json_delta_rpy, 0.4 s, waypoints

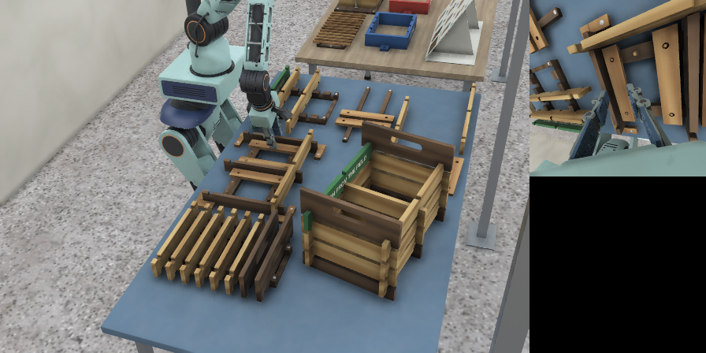R 299 -154 868, 1 40 -92, 1 -92 -40, 38. Base. Camera 898 -1630 1944, -32 73 -61, 93 35 -7

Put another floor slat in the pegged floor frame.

{"arm": {"position": {"x": 70.6, "y": 68.9, "z": 49.7}, "rotation": {"roll": -7.3, "pitch": 0.0, "yaw": 0.1}}, "base": {"forward": -0.2, "left": -0.2, "turn_left": 0.0}}
